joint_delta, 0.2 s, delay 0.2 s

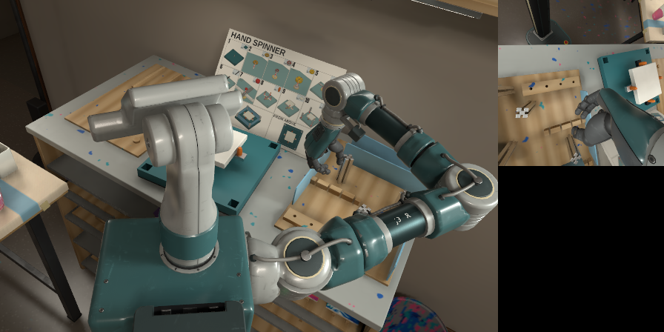R joints 111 75 -102 107 98 -93 -64, 442 -367 1023, 11 -57 -82, -5 82 -58, 22, tips 15 28 125, 23 65 126, 6 65 125, -10 40 66, -22 39 60. Torso joints 671. Base. Camera -275 -7 1708, 72 -14 -68, -11 -99 9

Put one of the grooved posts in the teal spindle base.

R484602533368565522560500t500500500m500500500r500500500l500500499 B500500500
